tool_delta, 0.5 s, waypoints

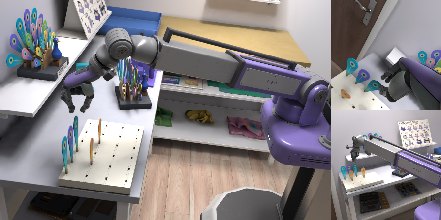R -198 544 879, 0 100 0, -100 0 -3, 15, tips 15 33 122, 24 62 123, 6 63 123, -8 32 78, -18 32 70. Base. Camera 698, 5 51 86, 99 -11 0

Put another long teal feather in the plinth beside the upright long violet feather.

R504502507500500500501t500499500i499500500m500500500r500500500l500500500 B500500500
